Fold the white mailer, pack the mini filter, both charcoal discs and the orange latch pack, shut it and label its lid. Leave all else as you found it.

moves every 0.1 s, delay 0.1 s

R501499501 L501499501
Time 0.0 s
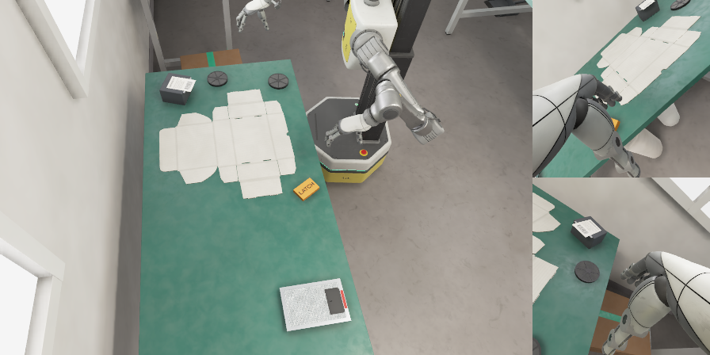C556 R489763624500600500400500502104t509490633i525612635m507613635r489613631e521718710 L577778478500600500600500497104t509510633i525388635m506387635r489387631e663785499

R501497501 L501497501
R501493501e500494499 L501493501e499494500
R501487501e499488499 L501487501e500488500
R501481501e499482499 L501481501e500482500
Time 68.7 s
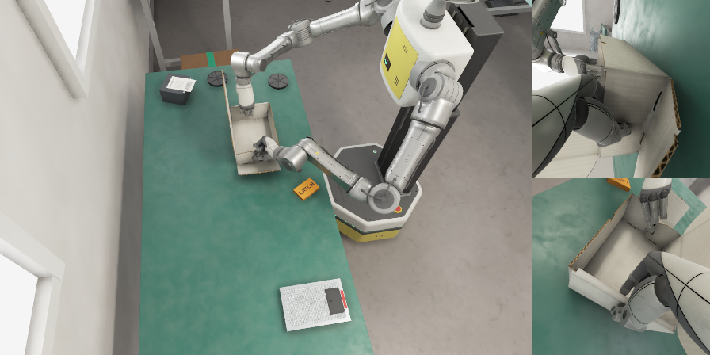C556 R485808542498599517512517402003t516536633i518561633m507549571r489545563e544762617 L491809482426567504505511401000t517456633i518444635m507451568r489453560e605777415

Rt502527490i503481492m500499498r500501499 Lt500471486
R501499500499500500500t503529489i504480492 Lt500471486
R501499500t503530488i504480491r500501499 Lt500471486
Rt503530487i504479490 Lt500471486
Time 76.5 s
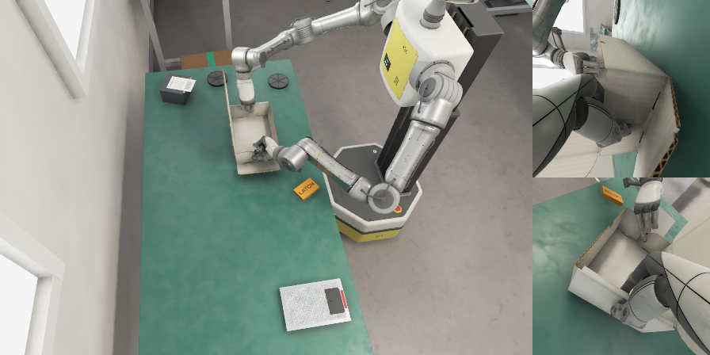C556 R486807544499600506512506401000t517538634i519557632m507549567r489546560e546763621 L491809482426568504505511401000t517456633i518444635m507451568r489453560e605777415

Rt503531486 Lt499472487
Rt503531486 Lt499471487
Rt503531486i504478488 Lt499471487
Rt503531486 Lt499471486
Rt503531486 Lt499471486
Rt503531486 Lt499471486
Rt503531486 Lt499471486
Rt503531486 Lt499471486
R501500501t503531486 Lt499471486
Rt503531486 Lt499471486
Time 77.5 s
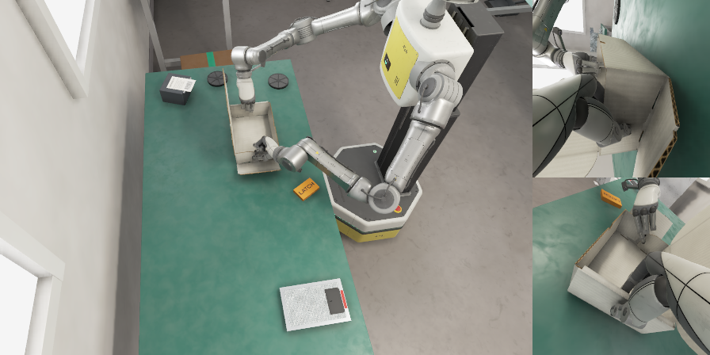C556 R485807544499600505512505401000t516538634i519557632m507549567r489546560e546763622 L491809482426567504505511401000t517457634i518444635m507451568r489453560e605777415

Rt503531486 Lt499471486
Rt503531486 Lt499471486
Rt503531486 Lt499471486
R501500501498500499500t503531486 Lt499471486
R501502502495501499500t503531486 Lt499471486
R501504503492501499500t503531486 Lt499471486
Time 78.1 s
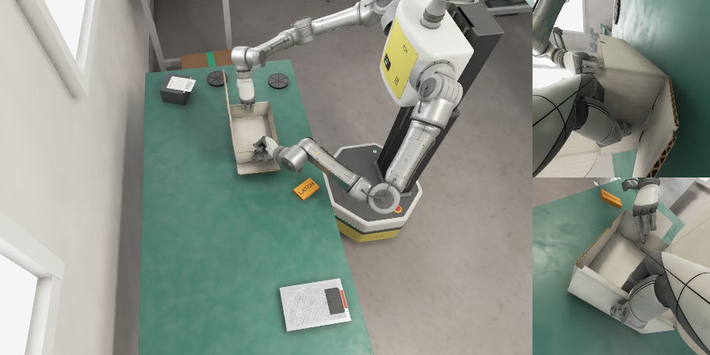C556 R486807544500600503512503401000t516538634i519557632m507549567r489546560e547764622 L491809482426567504505511401000t517457634i518444635m507451568r489453560e605777415

R500506503490500499500t503531486 Lt499471486
R500510503491500499500t503532486 Lt499471486
R501514503t504532486i504479489 Lt499471486
R501515503498500498500t504534485i504480490 Lt499471486
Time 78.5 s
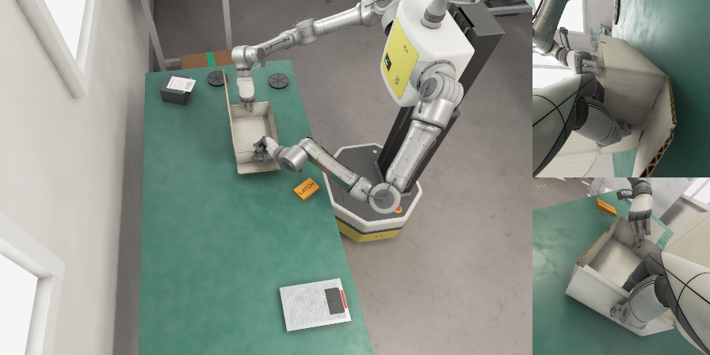C556 R486808544500600493512493401001t516536634i519556632m507551567r489546560e549766624 L492809482426567504505511401000t517457634i518444635m507451568r489453560e605777415

Rt504534485 Lt499471486
Rt504534485 Lt499471486
Rt504534485 Lt499471486
Rt504534485 Lt499471486
Rt504534485 Lt499471486
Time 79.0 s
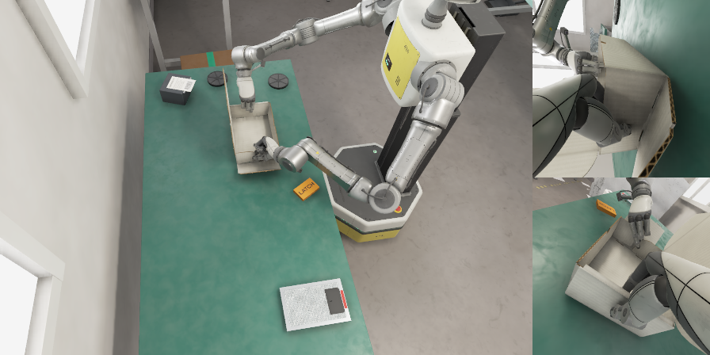C556 R486808544500600493512493401001t516536634i518555632m507551567r489546560e549766623 L492809482426567504505511401000t517457634i518444635m507451568r489453560e605777415

Rt504534485 Lt499471486
R501517504t503530488i503484492 Lt499471486
R500519504t503527489i503487493 Lt499471486
R500520505t503525491i502489495m500498501 Lt499471486
Rt502524491i500490495 Lt499471486
Rt502523492i499491496 Lt499471486
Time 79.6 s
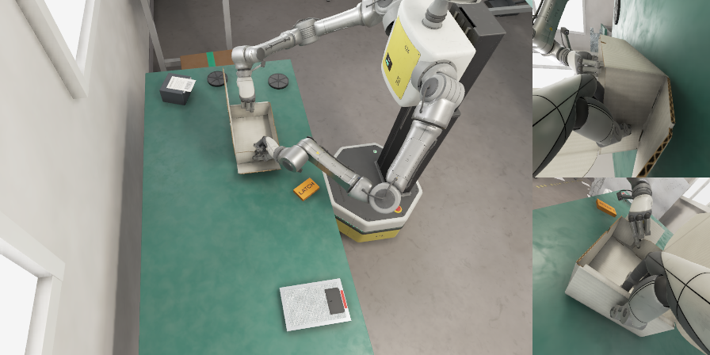C556 R485808544499600493512493401001t516536634i520555632m507551567r489546560e549766623 L492809482426567504505511401000t517457634i518444635m507451568r489453560e604777415

Rt502522492i501492496 Lt499471486
Rt502521493 Lt499471486
Rt502521493i501493497 Lt499471486
Rt502521493 Lt499471486
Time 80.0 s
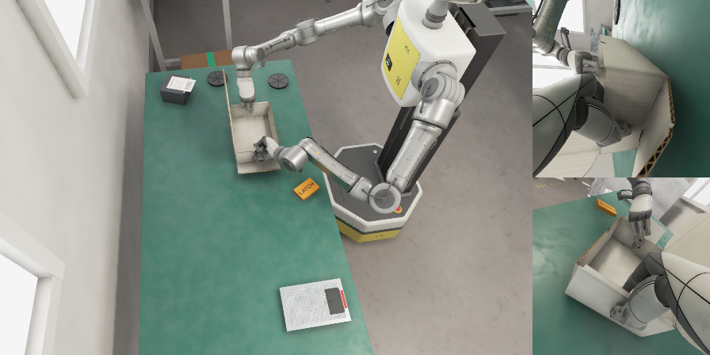C556 R485808544499600493512493401001t516535634i518555632m507550566r489546560e549766623 L492809482426567504505511401000t517457634i518444635m507451568r489453560e604777415

Rt502521493 Lt499471486
Rt502521493 Lt499471486
Rt502520493i501494497 Lt499471486
R501516505499501498500t503528489i503487493 Lt499471486
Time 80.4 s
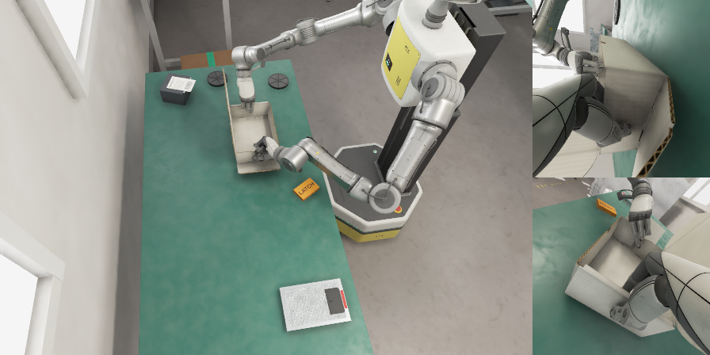C556 R485808544499600493513493401002t516535634i518555632m507550566r489546560e549766623 L492809482426567504505511401000t517457634i518444635m507451568r489453560e604777415

R502510504502501498500t504534486i504481490 Lt499471486
R502505503504501498500t504534486 Lt499471486
R502501502505501499500t504534485i502480489 Lt499471486
R502499501505501500500t504533486 Lt499471486
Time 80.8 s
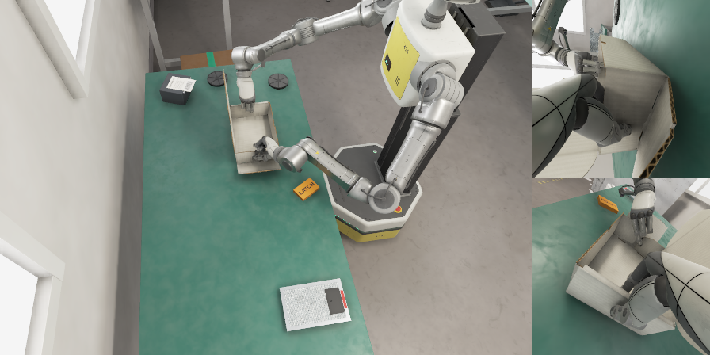C556 R486808544499600500512500401000t516537634i518556632m507550567r489546560e547765623 L491809482426567504505511401000t517457634i518444635m507451568r489453560e605777415

R502498501t503532486 Lt499471486
Rt503531486i503478488 Lt499472486
Rt503531486i503478488 Lt499471486
Rt503531486 Lt499471486
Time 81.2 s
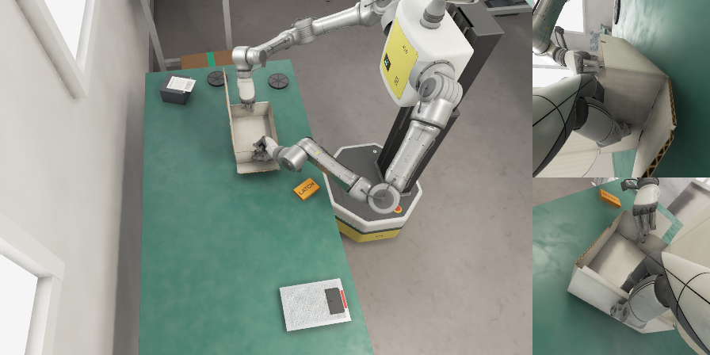C556 R486808545499600503511503401000t516538634i519557633m507549567r489546560e547764623 L491809482426568504505511401000t517457633i518444635m507451568r489453560e605777415

R501500501499500499500t502525490i502484492 L500502501t498477490i505527485
R502501503497501499500t501520493i501489495 L500504500t497483493i504522489m500500499
R502501504497501499500t501516494i500492496 L499505500t496486495i503519491
Rt501514496i500494498 L499507500t496488496i503516493
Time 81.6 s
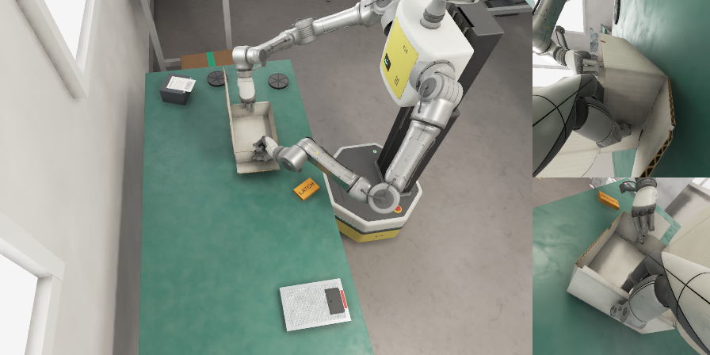C556 R486808545500600501510501401000t516537634i518558633m507550567r489546560e548765624 L491809482426567504505511401000t517458634i518445635m507451567r489453560e605777415

R501502502t501512496i501496498 L498508500t496490496i502514494
Rt500511497i500497499 L497509499t496490497i501512495
Rt500510497i500496499 L496510499t497491497i502510496m500500501
Rt500509497i500497499 L496509499t497491497i502509496
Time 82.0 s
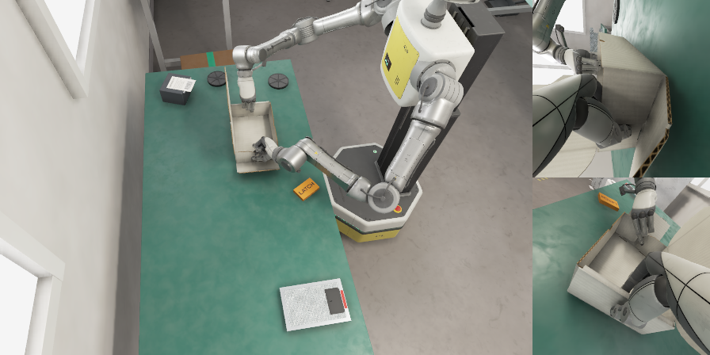C556 R486808545500600500510500401001t516537634i518559633m507550567r489546560e548765624 L490810482427568504505511401000t517459634i518445635m507451566r489453560e604777415

Rt500508497 L497508499t497491498i501508497
Rt500508498 Lt497492498
Rt499508498 Lt497492498
Rt499508498i500498499 Lt497492497
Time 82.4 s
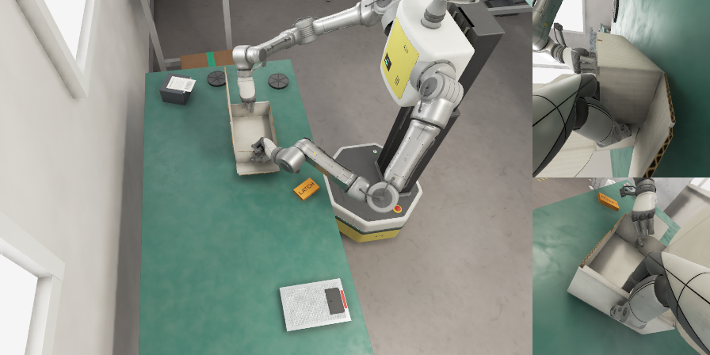C556 R486808545500600500510500401001t516537634i518559633m507550567r489546560e548765624 L490811482427568504505511401000t517459634i518444635m507451566r489453560e603777416

Rt499508498i500497499 Lt497492497
Rt499508497 Lt497492497
Rt499508497 Lt497493498i501508497
Rt499508498i501497499 Lt497493498
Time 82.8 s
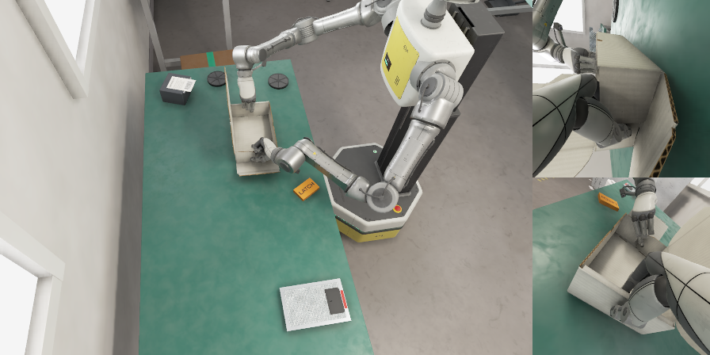C556 R486808545500600500510500401001t516537634i518559633m507550567r489546560e548765624 L490811482427568504505511401000t517459634i518444635m507451566r489453560e603777416

R501503503497501500500t499512497i501493498m500499501 Lt498488496i502511495m500501502
R501506505492501499500t500518494i502488495r500500501 Lt499482494i503517493
R502509506490501499500t500518494i502488495 Lt499482493
R502513506t500519494i502488495 Lt499482493
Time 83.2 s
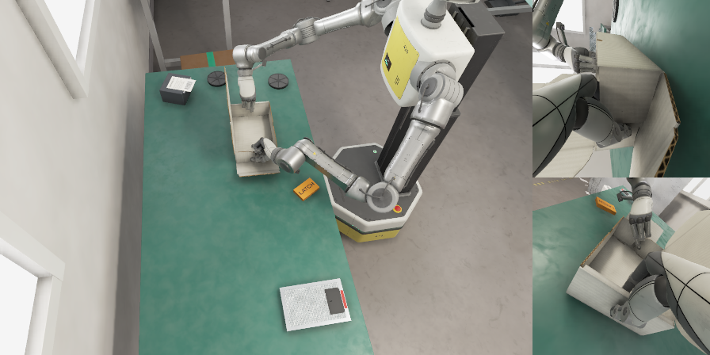C556 R486808545500600492509492401001t516537634i518557633m507551567r489546561e550767626 L489811482427568504505511401000t517458634i520445635m506451567r489453560e603776416

R502515505499501499500t502520493i502490496r500500499 Lt499483493
Rt502520493 Lt498483494
Rt502520493m500498500 Lt499483494i500517492
R502515505t502520493 Lt499483494m501500500
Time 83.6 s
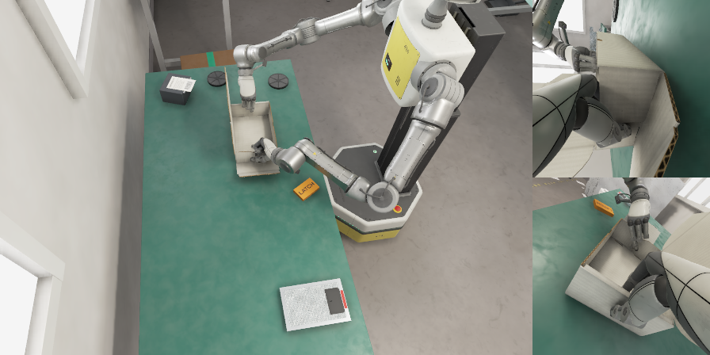C556 R486808545499600492509492401001t516537634i519557633m507551567r489546560e551767625 L489811482426568504505511401000t517458634i522445635m506451567r489453560e603777416

Rt502520493 Lt499483494
Rt502520493 Lt500483494
Rt502520493 Lt500483494m500500501
R502513505t503523492i502487495 Lt501479492i498519491
R502509505498500498500t503524491i502487494 Lt502478491i498520490
R502506505497500498500t503524491i502486494 Lt501487496i499514494
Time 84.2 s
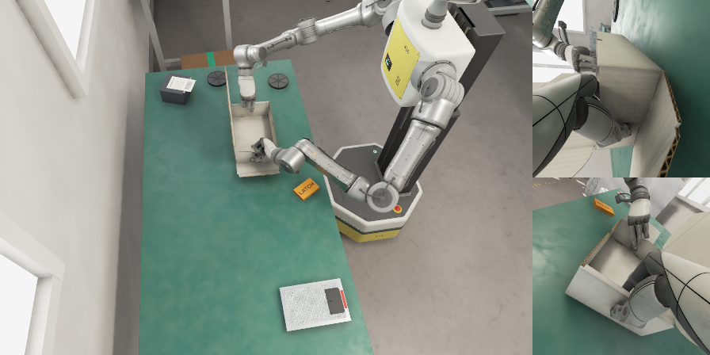C556 R486808545499600492509492401001t516537634i519557633m507551567r489546560e550767626 L489811482427568504505512401000t517458634i520445635m507451567r489453560e603777416

Rt503524491 Lt500498499i504503499m501500500
R502506504t502524491 Lt500501500i504500500
Rt503524491 Lt500501500i501500500
Rt503524491 Lt500501500i501500500m500500501
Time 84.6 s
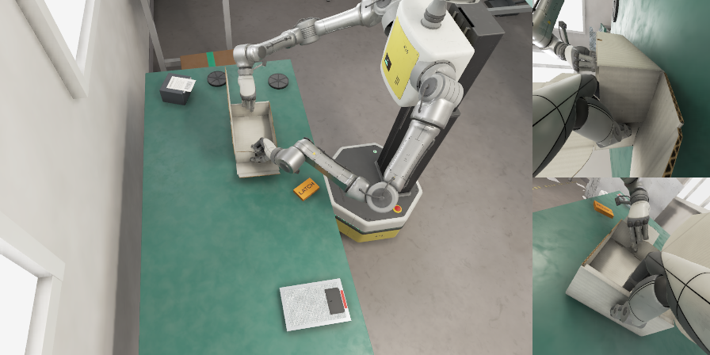C556 R486808546500600490509490401001t516537634i518558633m507551567r489546560e551767626 L489811482427568504505511401000t517459634i523443636m507451566r489453560e603776416

Rt503524491 Lt500501500i501499500
Rt503524491 L501504501t499504500i499494500m500501503r500501503
Rt502524491 Lt499509499i497489499m500502508r500501505
Rt502524491 Lt499509500i496488500m500502512r500501506
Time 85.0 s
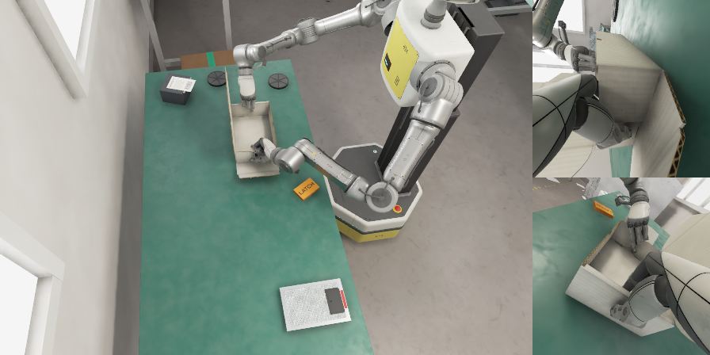C556 R486808546500600490509490401001t516537634i518558633m507551567r489546560e551767626 L489811482427568504505511401000t516462634i524440636m507451566r489454562e603776416

Rt502524491 Lt499505500i495492500m500501515r500501506
Rt502523491 Lm500500513r500501505
Rt502523491 Li497499500m500499510r500502504
Rt502523491 L500499501m500499510
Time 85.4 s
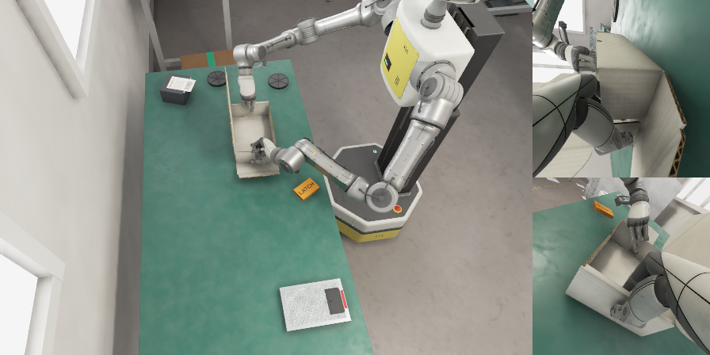C556 R486808546500600490509490401001t516538634i518558633m507551567r489546560e551767626 L489811482427568504505511401011t515469634i518430635m507453579r489456569e603777416

R501506503t502523491i503485493 L500483503500501497500
Rt502523491 L499471504500502494500i499500500r500500501
Rt502523491 L498472503501502488500m499500504
Rt502523491 L498479501502501483500m500501498
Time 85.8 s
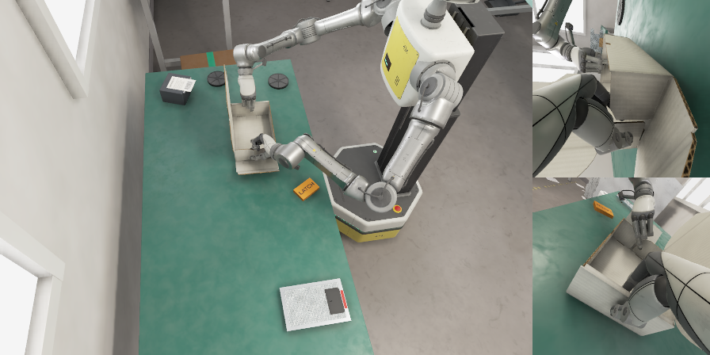C556 R486808546500599490509490401000t516538634i519558633m507550566r489546560e551768627 L490803484431572506504511401012t515469634i517430635m507452588r489457571e598770413

Rt502523492 L498481500502500482500m500501496
Rt502523492 L499482500502500482500m500501495
Rt502523491 L501482500502500483500m500502496
Rt502523491 L502483501502500485500m500501497
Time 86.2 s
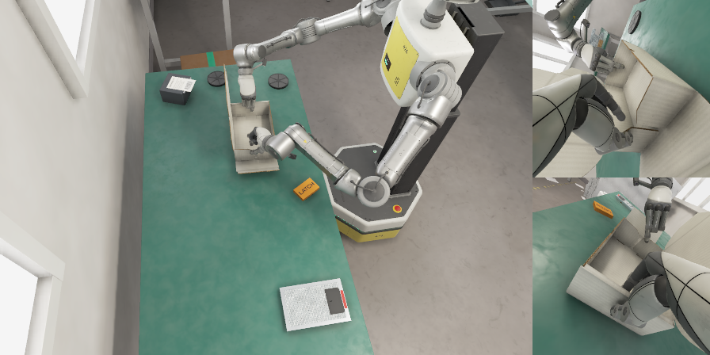C556 R486808546500599490509490401000t516538634i519558633m507550566r489546560e551768627 L490796483452588508507513401011t515469634i517430635m507453585r489457571e588759412

Rt502523491 L503483501502500485500
Rt502523491 L504485494503501486500m500500498
Rt502523491 L506489478505501487500m500500498
Rt502523491 L507493464508500488500
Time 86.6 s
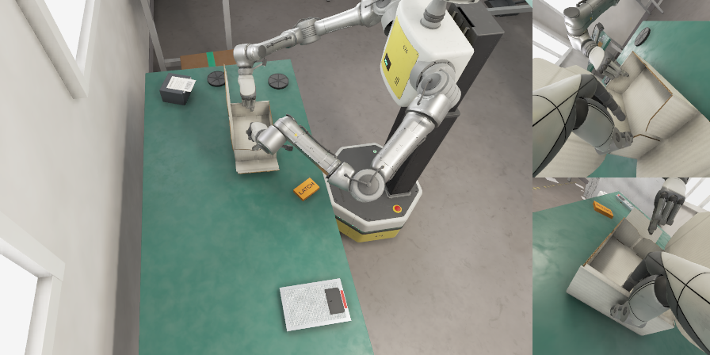C556 R486808546500599490509490401000t516538634i519558633m507550566r489546560e551768627 L492790483470595511509515402011t515469634i517430635m507454582r489457571e583754412

Rt502523492 L507494457509500489500m500499499
Rt502523491 L508494457509501489500
Rt502523491 L508494458509501488500
Rt502523491 L507496458510500490500
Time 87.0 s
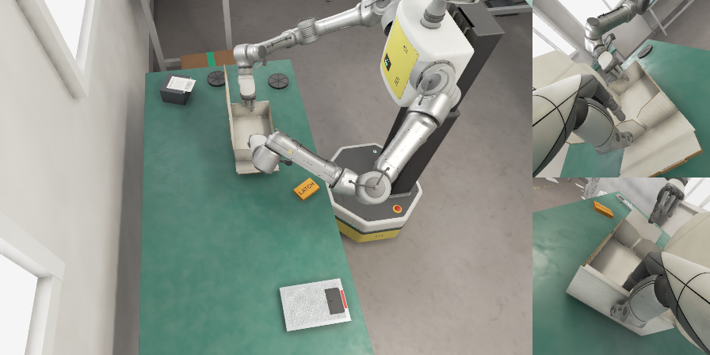C556 R486808546500599490509490401000t516538634i519558633m507550566r489546560e551768627 L496787464488596526512527405011t515469634i517430635m507453580r489457571e586749407

Rt502523491 L506502455512500496500
Rt502523491 L506511455514500500500
Rt502523491 L506521460513500501500
Rt502523491 L504529471510500501500
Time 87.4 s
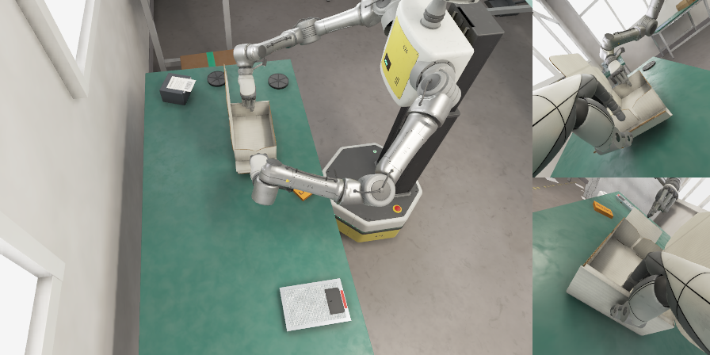C556 R486808546500599490509490401000t516538634i519558633m507550566r489546560e551768627 L499788448493591541514542410011t515469634i517430635m507453580r489457571e588751407

Rt502523491 L501530490
Rt502523491 L500525503
Rt502523491 L500513505
Rt502523491
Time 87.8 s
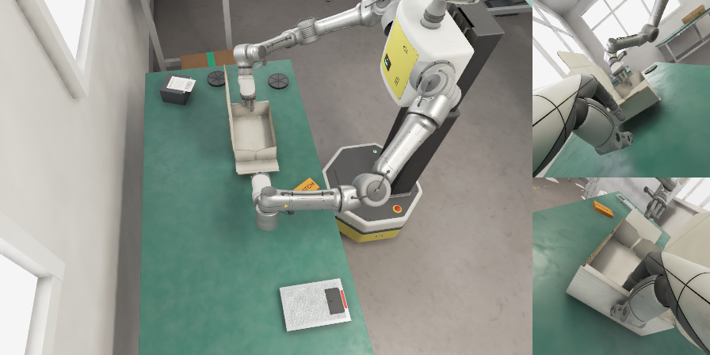C556 R486808546500599490509490401000t516538634i519558633m507550566r489546560e551768627 L500800441492586550513551415011t515469634i517430635m507453580r489457571e586756411

Rt502523491
Rt502523491
Rt503530487i503479489 L500497507
Rt504533485i504476487 L498492520e499500500
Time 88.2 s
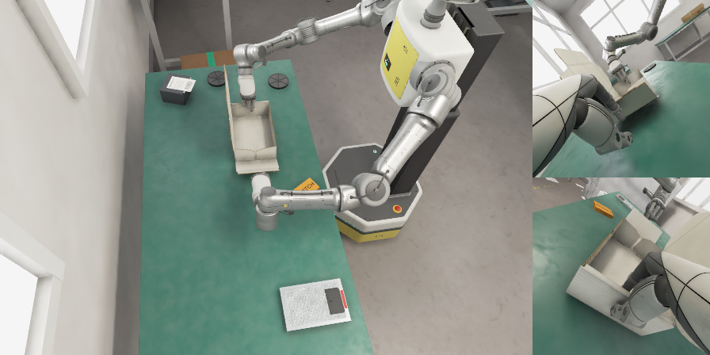C556 R486808546500599490509490401000t516538634i519558633m507550566r489546560e551768627 L500800442492587549513550414011t515469634i517430635m507453580r489457571e587756411

Rt504533485 L497491529501500500500e499501502
Rt504533485 L498495526503500501500
Rt504533485 L499497522505500501500
Rt504533485 L498493525506500501500
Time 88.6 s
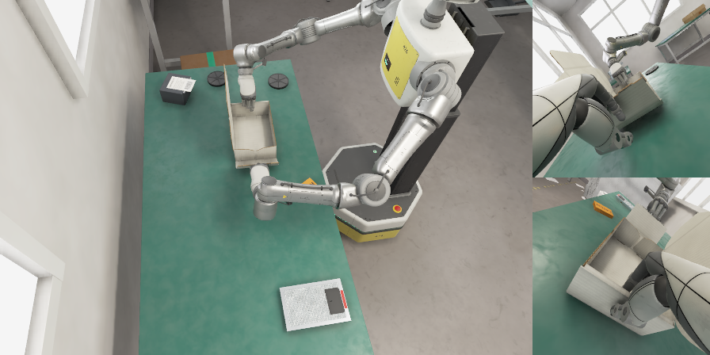C556 R486808546500599490509490401000t516538634i518557633m507550566r489546560e551768627 L498798451492586551513551415011t515469634i517430635m507453580r489457571e587757411

Rt504533485 L497489530506500501500
Rt504533485 L497491532507500501500
Rt504533485 L497496531507500501500
Rt504533485 L498501529506500501500
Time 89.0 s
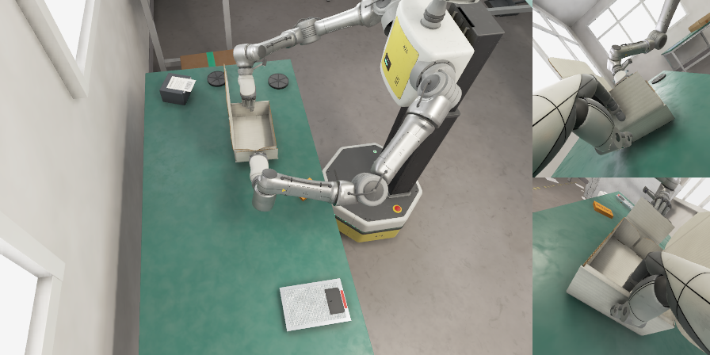C556 R486808546500599490509490401000t516538634i518557633m507550566r489546560e551767627 L497794463491581558512559420011t515469634i517430635m507453580r489457571e587761414

Rt504533485 L498504527504500501500
Rt504533485 L498505525e495506510
Rt504533485 L498504523e495503508
Rt504533485 L498503520i499498500e495503508
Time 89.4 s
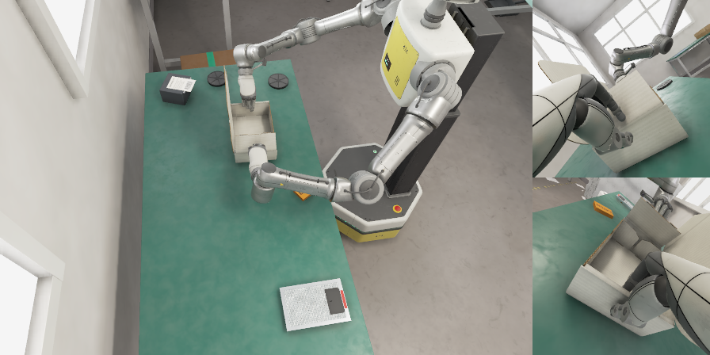C556 R486808546500600490509490401000t516538634i518557633m507550566r489546560e551767626 L496796476490577563511564424011t515469634i517431635m507453580r489457571e585765419

Rt504533485 L499503517499500500500
Rt504533485 L500504515497500499500
Rt504533485 L499505513493500499500i498493502
Rt504533485 L499506510488500499500i498492502
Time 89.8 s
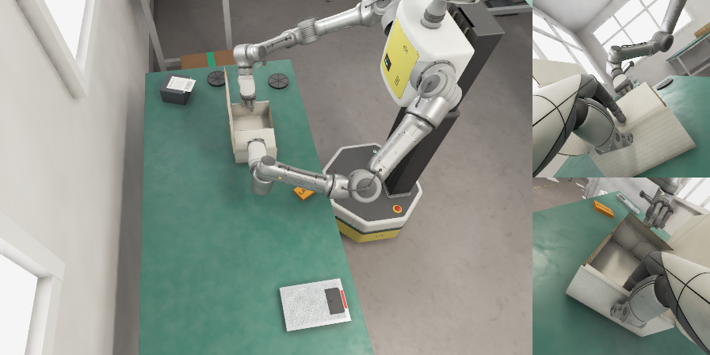C556 R486808546500600490509490401000t516538634i518557633m507550566r489546560e551767626 L495797481491578562512563423009t515469634i517435634m507453580r489457571e585766421

Rt504533485 L500506508484500498500i499494502
Rt504533485 L500506506483500498500i499496501
Rt504533485 L500506505483500498500
Rt504533485 L500508505482500497500i499500500
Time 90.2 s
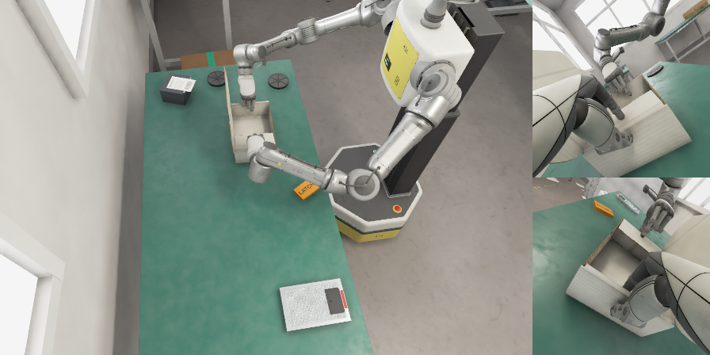C556 R486808546500600490509490401000t516538634i518557633m507551566r489546560e551767626 L495799484493589545513546412013t515469634i516427636m507453581r489457571e582762419

Rt504533485 L500510504481500497500i500501500
Rt504533485 L500511502480500497500i500502500e486482502
Rt504533485 L500510500481499497500i500503500
Rt504533485 L500506500482499498500i500504499
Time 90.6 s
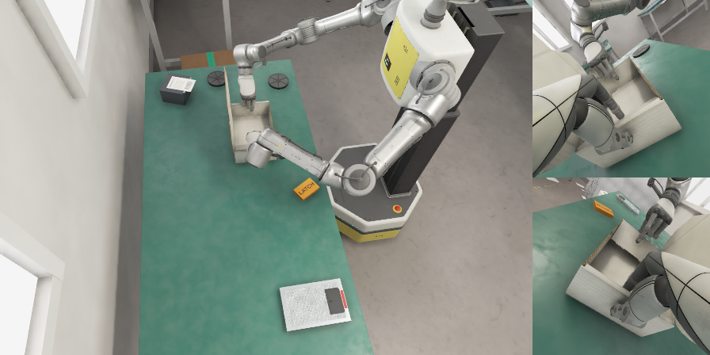C556 R486808546500600490509490401000t516538634i518557633m507551566r489546560e551767626 L495803485497598520514520403014t515469634i515426636m507453581r489457571e577755419

Rt503533485 L500504502484500498500t500502500i501502499
Rt503533485 L500504503487500498500i501502499
Rt503533485 L500504503488500499500
Rt503533485 L500504503489500499500i500503499
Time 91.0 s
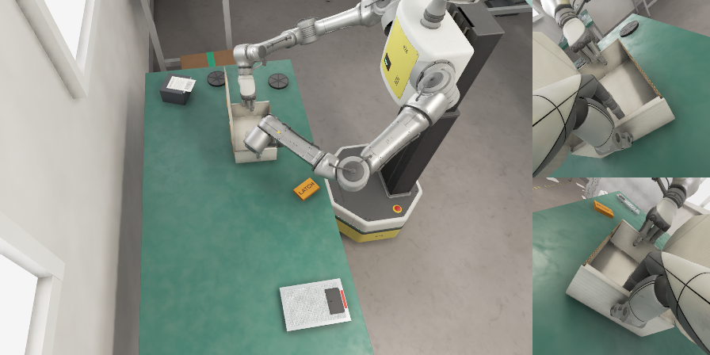C556 R486808546500600490509490401000t516538634i518557633m507551567r489546560e551767626 L495806484501600495515495401015t515471634i516426636m507453581r489457571e571749422

Rt503533485 L500504504488501498500
Rt503533485i505476487 L500506505485501498500
Rt503533485 L499506506483500498500
Rt503533485 L500506506482500498500
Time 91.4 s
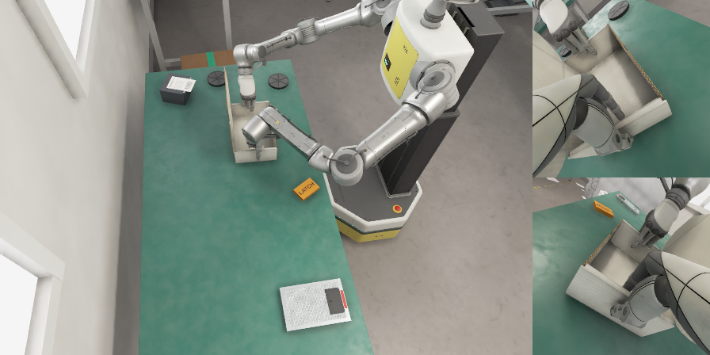C556 R486808546500600490509490401000t516538634i518557633m507551567r489546560e551767626 L494807485503598478514478403015t515471634i516428635m507453581r489457571e567747426

Rt503533485 L500504504484500498500i500499500
Rt503533485 L500502503491500499500t501493499i501502500m500500499r500500499
Rt503533485 Lt502487497i501506499m500500496r500500497
Rt503533485 Lt502485497i501508498
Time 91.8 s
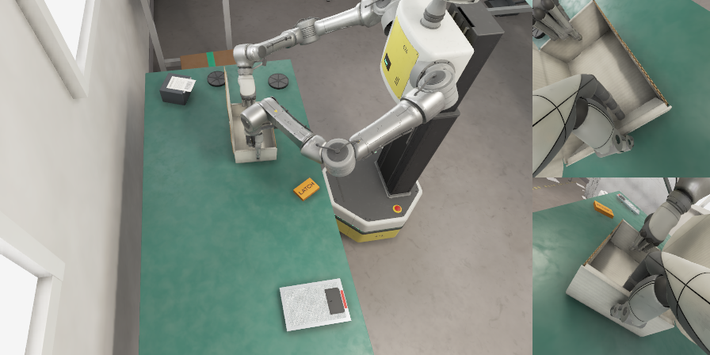C556 R486808546500600490509490401000t516538634i518557633m507551566r489546560e551767626 L494809486506591458514458410017t515473634i517428635m507453580r489457571e562744433

Rt503533485 Lt502486497i501509498m500500497r500500497
Rt503533485 Lt501487497i501511497m500500497r500500497
Rt503533485 Lt501486497i501512497m500500497r500499497
Rt503533485 Lt501486497i501513497
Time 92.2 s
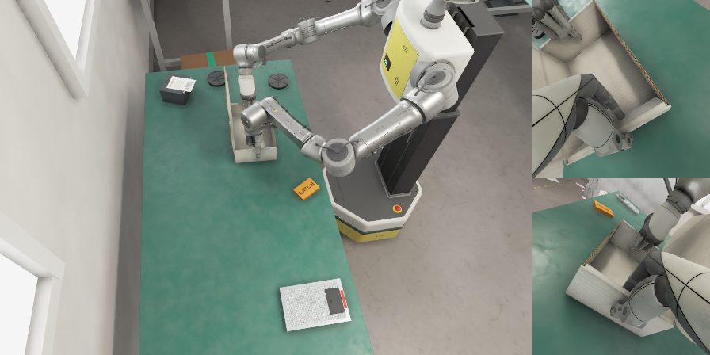C556 R486808546500600490509490401000t516538634i518557633m507550566r489546560e551767627 L494809486506591459514458410014t515470634i517428635m507452576r489457567e562744433

Rt503533485 Lt501485496i502514496m500500498
Rt503533485 Lt501483496i502515496r500499499
Rt503534485 Lt502482495i503516495
Rt503533485 Lt502482495i503517495m500500499
Rt503534485 L501500500501500500500t502481495i503518494r500500499
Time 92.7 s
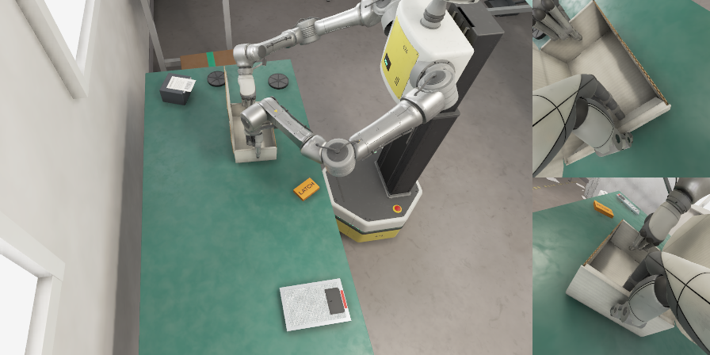C556 R486808546500600490509490401000t516538634i518557633m507550566r489546560e551767627 L494809486506591459513459410013t515469633i517429635m507452573r489455565e562744433

Rt503534485 L501499498506500501500t502480495i503519494m500500499
Rt503533485 L501498497510500501500t502480494i503521493m500500499r500500499
Rt503533485 L502498496513500502500t502480494i503521493m500500499r500500499
Rt503533485 L501497496514500502500t502479493i502521493m500500499
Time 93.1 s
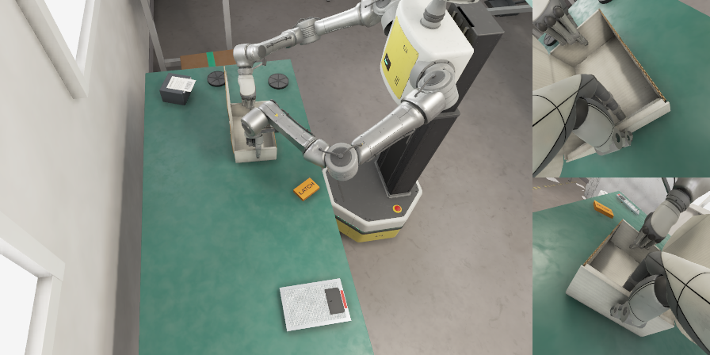C556 R486808546500600490509490401000t516538634i518557633m507550566r489546560e551767627 L494808485504595470514470406009t516467633i518432634m507452572r489455564e564746430

Rt503534485 L501496496514500502500t502478493r500500499
Rt503534485 L501496496511500502500t502477492i503521492m500500499r500499499
Rt503533485 L501498497506500501500t502476491i504523491
Rt503533485 Lt502476491i504525490m500499499r500499499
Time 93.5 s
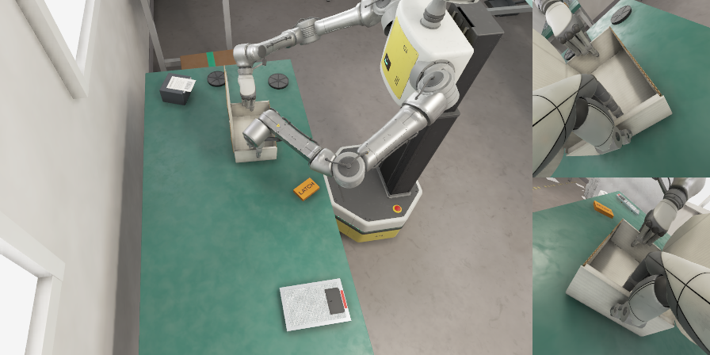C556 R486808547500600490509490401000t516538634i518557633m507550566r489546560e551767627 L494807485501599488515488402005t516464633i517433634m507452570r489454562e570749424

Rt503533485 Lt502476491i504527489m500499499
Rt503533485 Lt502474490i505528488r500500499
Rt503533485 Lt503473489i505528487m500500499
Rt502533485 Lt503471488i499528486r500500499
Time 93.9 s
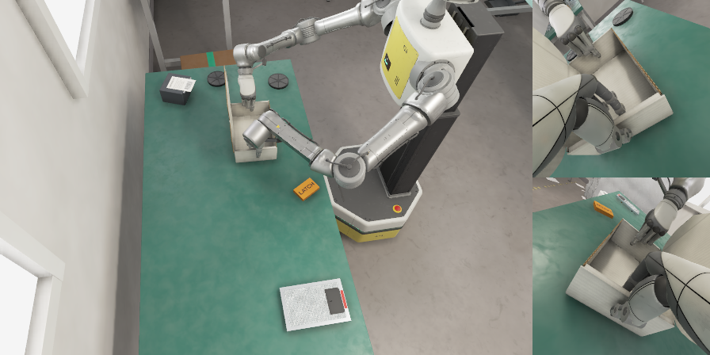C556 R486808547500600490509490401000t516538634i518557633m507550566r489546560e551767627 L494807484501599488515488402004t516463633i520435634m507452569r489454562e570749424

Rt502533485 Lt503471488i502527487m500500499
Rt502533485 Lt503471488
Rt502534485 Lt503472488i503523489
Rt502534485 Lt503471487
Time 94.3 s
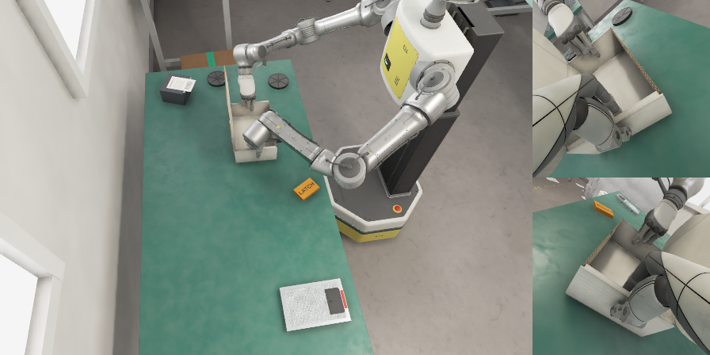C556 R486808546500600490509490401000t516538634i518557633m507550566r489546560e551767627 L494807484501599488515488402000t517461633i519442632m507451568r489454561e570749424

Rt502534485 L501499501502500500500t503471487
Rt502534485 L501498502508500501500t504471487r500500499
Rt502534485 L500496502513500502500t504471487
Rt502534485 L500495500516500502500t504470486
Rt502534485 L500496499517500502500t504470486i502520490
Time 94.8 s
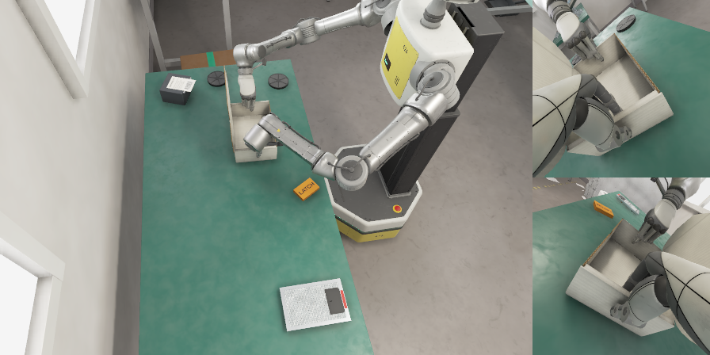C556 R486808547500600490509490401000t516538634i518557633m507550566r489546560e551767627 L494806484499600500515500401000t517462633i520442632m507451568r489454560e574752421

Rt502534485 L500498498517500502500t504470486
Rt502534485 L501499498516500502500t504469486m500501500e509511498
Rt502534485 L501499499511500501500t504470486
Rt502534485 Lt504470486
